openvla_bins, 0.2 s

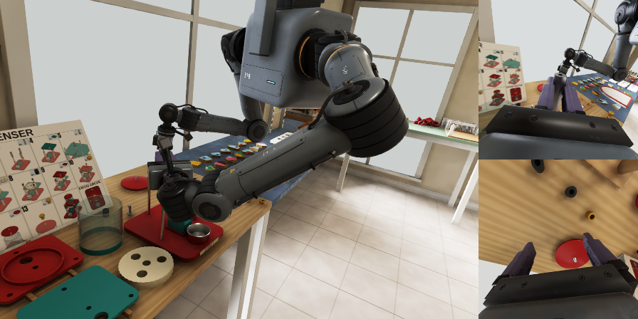R -304 21 1190, -19 94 27, 12 30 -95, 94. L -190 -4 759, -36 -39 85, 93 -5 36, 20. Base. Camera 550, 12 -93 -35

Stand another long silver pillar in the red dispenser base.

128 128 128 128 128 128 255 129 136 130 134 140 142 28 128 128 128
